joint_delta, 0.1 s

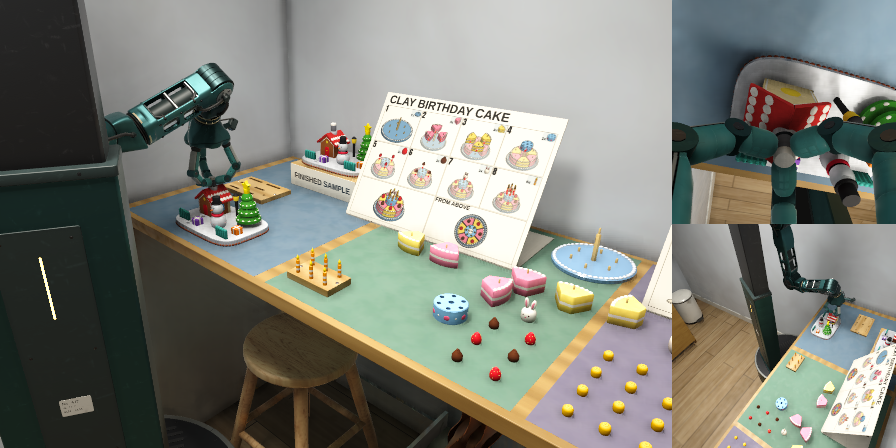R joints 68 3 109 39 -102 109, 259 -270 81, -2 -1 -100, -97 -26 2, 12, tips 0 -14 136, 12 7 136, -12 7 136. Torso joints 734. Base. Camera -927 -189 498, 87 -27 -41, -30 -95 0

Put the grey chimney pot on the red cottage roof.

R500499499500502499498i500500500m500499500 B500500500
